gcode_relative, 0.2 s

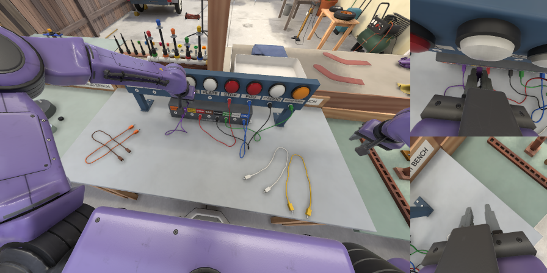R 471 -544 183, 39 -32 -86, -64 -77 0, 29. L 619 150 174, 50 -5 -87, -9 -100 0, 12. Base. Head 7 56. Camera 121 8 624, 55 7 -83, 12 -99 0

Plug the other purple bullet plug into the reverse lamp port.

T2 G91 G1 X1.3 Y-0.5 Z-0.1 A0.0 B0.1 C0.8 S0.3
